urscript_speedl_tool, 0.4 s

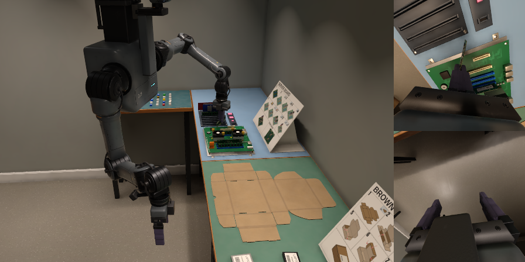R -128 798 852, 0 100 0, -4 0 -100, 94. L 137 823 1803, 1 100 0, 89 -1 -47, 2. Base. Camera 897, -1 45 90, 100 1 0

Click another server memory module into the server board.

speedl(in_tool([0.000, 0.000, 0.000, 0.00, 0.00, 0.00]), a=5) # right
rq_move(0) # right
speedl(in_tool([-0.100, 0.098, 0.005, 0.00, -0.01, 1.60]), a=5) # left
rq_move(255) # left
set_base([0.000, 0.000, 0.000])
